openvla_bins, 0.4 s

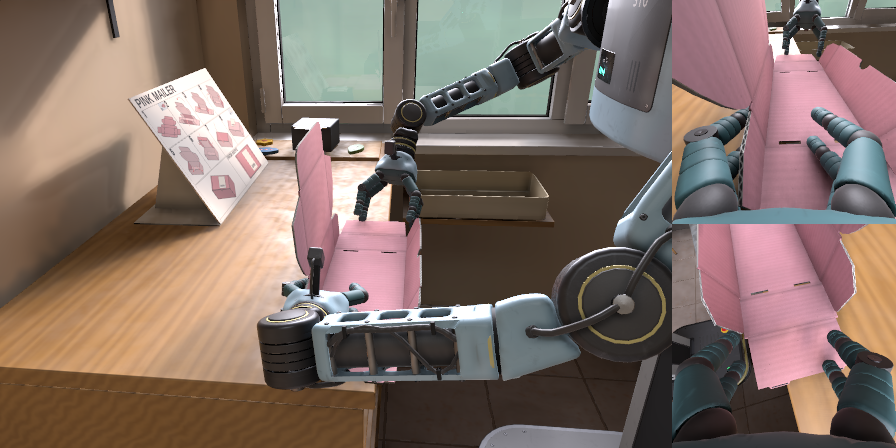R 100 -17 1030, -24 93 -28, -93 -13 35, 91, tips 18 -54 131, 19 53 131, -19 53 131, -19 -53 131. L -11 110 753, 16 -9 98, 99 7 -15, 56, tips 18 36 131, 19 -36 131, -19 -36 131, -19 35 131. Base. Camera 1181, -3 -91 -41

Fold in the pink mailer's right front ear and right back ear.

128 128 128 128 128 128 255 128 99 115 128 159 113 128 159 113 128 98 113 128 128 128 128 128 128 92 128 128 128 128 128 128 128 128 128 128 129 128 128 128 128
